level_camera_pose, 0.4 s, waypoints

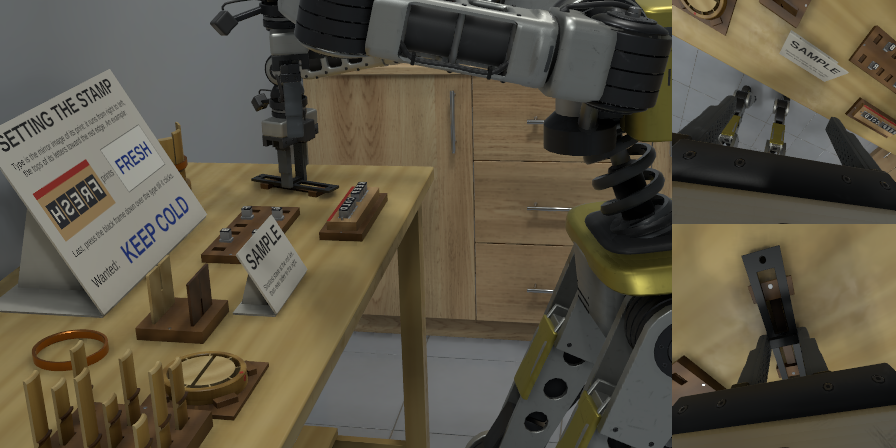R -114 624 1979, 0 100 0, 56 0 83, 33. L -76 370 1442, 0 100 0, -5 0 100, 110. Base. Camera 1427, -2 34 94, 100 6 0
R471656745500600500556500583033 L481592610500600500495500600110 B500500500

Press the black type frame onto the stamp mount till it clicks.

R473644743500600500561500579020
